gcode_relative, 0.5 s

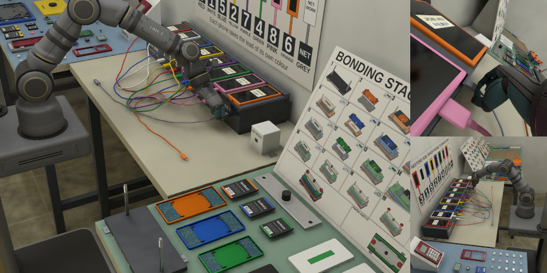R 526 -258 29, 24 2 -97, -2 -100 -3, 0, tips 13 33 90, 16 44 92, 6 37 53. Base. Camera -143 -1395 802, 41 74 -54, 88 -47 2

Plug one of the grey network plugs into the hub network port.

G91 G1 X-13.0 Y-2.6 Z-1.3
M100 (base) 0.5 0.0 0.0
